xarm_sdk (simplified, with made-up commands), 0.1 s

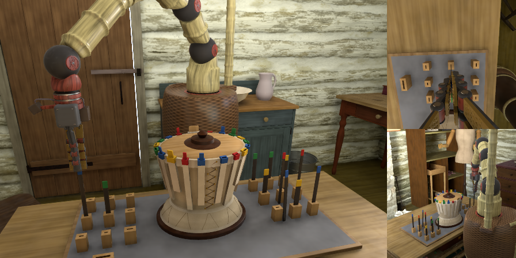R 397 -615 224, 0 -1 -100, -97 26 0, 2. Base. Camera 1141 -642 551, -84 44 -32, 47 88 0
arm.set_servo_cartesian([396.9, -615.0, 224.1, -180.0, -0.3, -105.0])
arm.set_gripper_position(10)
base.move(0.0, 0.0, 0.0)

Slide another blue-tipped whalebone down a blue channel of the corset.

arm.set_servo_cartesian([400.4, -612.4, 267.0, -180.1, -0.2, -105.0])
arm.set_gripper_position(0)
base.move(-0.1, -0.1, 0.0)
